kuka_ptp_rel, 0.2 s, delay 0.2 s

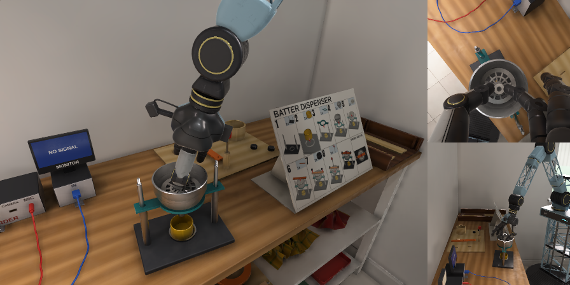R joints 8 29 9 120 -9 14 82, 696 0 187, 29 3 -96, 26 -96 5, 15, tips 0 -20 175, 30 95 177, 0 19 177, -30 94 176. Torso joints 546. Camera 465 406 520, 32 -82 -47, -93 -37 2

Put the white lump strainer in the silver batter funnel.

PTP_REL {A1 -0.34, A2 0.51, A3 -0.32, A4 -0.03, A5 -0.04, A6 -0.51, A7 0.10}
GRIP(0.1)
